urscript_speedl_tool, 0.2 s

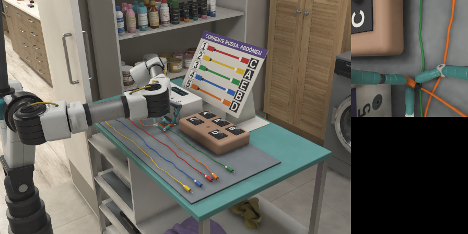R -45 834 1573, 42 91 1, -91 42 0, 16, tips 0 -12 167, 15 9 167, -12 7 167. Base. Camera 832, -2 44 90, 100 4 0

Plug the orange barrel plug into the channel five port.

speedl(in_tool([0.000, 0.000, 0.000, 0.00, 0.00, 0.00]), a=5)
rq_move(238)
set_thumb([0.000, 0.012, 0.001])
set_index([0.000, 0.000, 0.000])
set_middle([0.000, 0.000, 0.000])
set_base([0.000, 0.000, 0.00])
